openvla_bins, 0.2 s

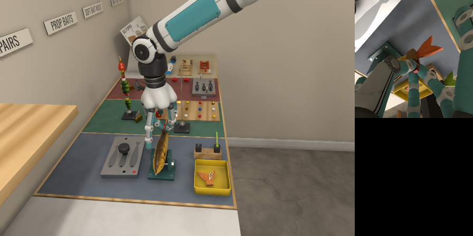R -42 27 705, 12 82 56, 99 -3 -17, 3, tips 0 -7 145, 89 -29 145, 5 9 147, -7 9 147, -90 -29 145. Base. Camera 529, -3 -82 -56

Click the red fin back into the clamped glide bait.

127 123 125 128 128 128 0 128 128 128 128 128 128 128 128 128 128 128 128 128 128 128 128 128 128
